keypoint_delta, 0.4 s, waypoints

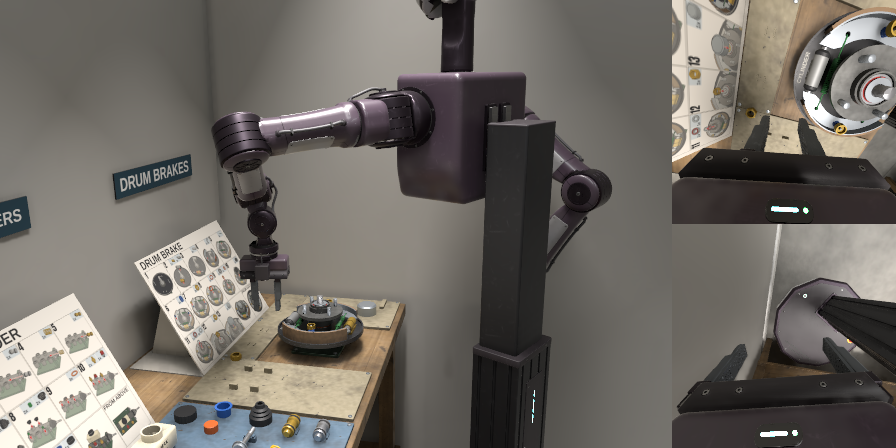R 446 775 1500, 1 100 1, 3 1 -100, 110. L -175 520 1329, 1 100 0, 100 -1 -6, 40. Base. Camera 1502, 0 24 97, 100 2 0

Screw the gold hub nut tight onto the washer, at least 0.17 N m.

R500500500 L425567469498501507498501492 B500500500
